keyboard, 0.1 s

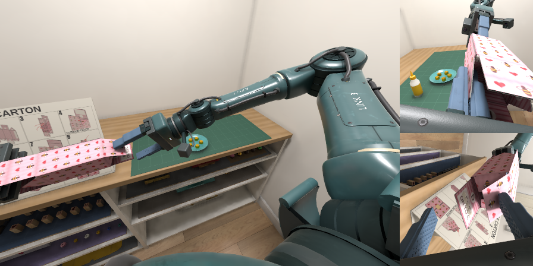R -180 242 257, -89 35 -29, -20 -87 -45, 78. L -316 222 210, 89 1 46, 43 35 -83, 0. Base. Camera 1250, 0 59 81, 100 0 0

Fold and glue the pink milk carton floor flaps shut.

R> a4 f1 s2 i1 l1 x3 L> x1
